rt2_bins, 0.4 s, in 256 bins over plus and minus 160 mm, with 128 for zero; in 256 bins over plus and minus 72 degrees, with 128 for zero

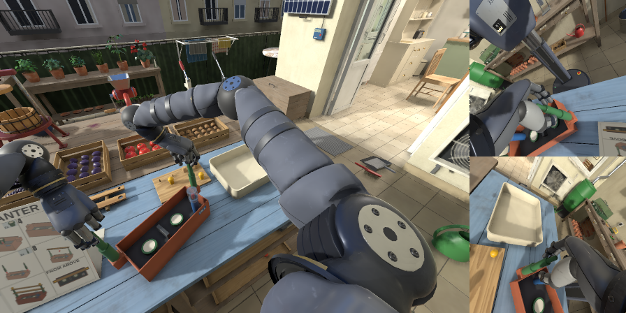R 574 -286 240, -1 0 -100, -63 -78 1, 27, tips 15 26 125, 24 69 126, 6 68 125, -10 41 64, -22 40 58. L 519 45 241, 0 0 -100, 100 10 0, 26, tips 15 -26 124, 23 -67 125, 6 -68 125, -10 -41 64, -21 -39 59. Base. Head -46 40. Camera 109 -62 681, 53 -55 -65, -72 -69 0

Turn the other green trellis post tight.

0 127 128 128 129 127 201 185 128 128 128 128 128 128 128 128 128 128 128 129 129 128 129 128 129 128 129 128 198 187 128 128 128 128 128 128 128 128 128 128 128 129 128 128 128 128 128 128 128 128
